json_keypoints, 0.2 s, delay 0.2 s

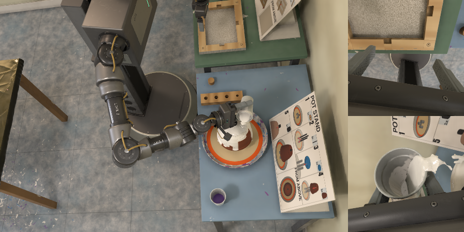R 627 -310 249, 83 54 -16, -1 -27 -96, 53. L 361 139 214, 0 0 -100, 0 -100 0, 110. Camera 660 -912 1549, -23 37 -90, 97 21 -16
{"right": {"points": [527.9, -374.7, 268.7, 627.3, -299.8, 284.4, 626.6, -319.5, 214.5]}, "left": {"points": [361.4, 139.3, 333.9, 361.4, 74.4, 213.8, 361.3, 204.4, 213.9]}}

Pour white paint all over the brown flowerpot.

{"right": {"points": [526.5, -339.1, 267.2, 625.8, -265.5, 284.2, 625.5, -281.4, 218.0]}, "left": {"points": [361.1, 139.4, 334.3, 361.2, 74.4, 214.3, 361.1, 204.4, 214.3]}}
